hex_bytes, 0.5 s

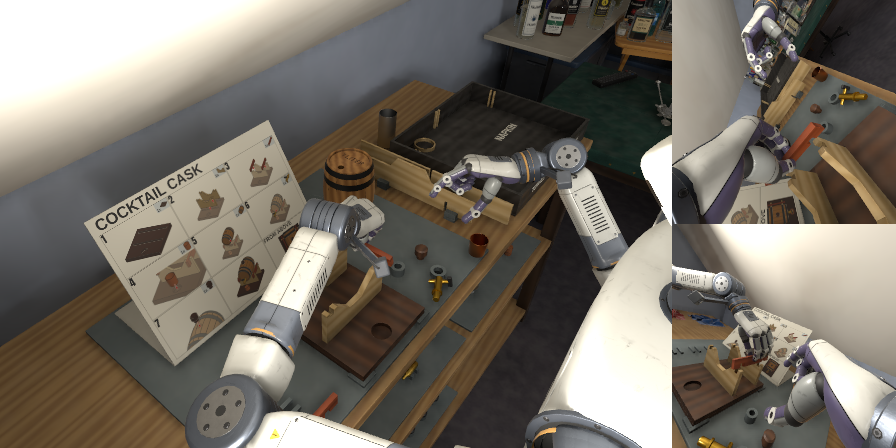R 222 643 785, -61 76 -21, -79 -58 21, 46, tips 15 5 125, 15 88 125, 6 44 74, -10 41 66, -21 39 60. L 42 692 731, -14 92 36, -68 18 -71, 4, tips 18 -40 125, 21 -59 123, 5 -57 122, -13 -69 122, -28 -71 109. Camera 1653, 0 66 75, 100 0 0

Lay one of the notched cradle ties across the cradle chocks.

80080080080080080085280080080080080080080080080080080080080080080080A81686279483F87BFFF800800800800800800800800800800800800800800800
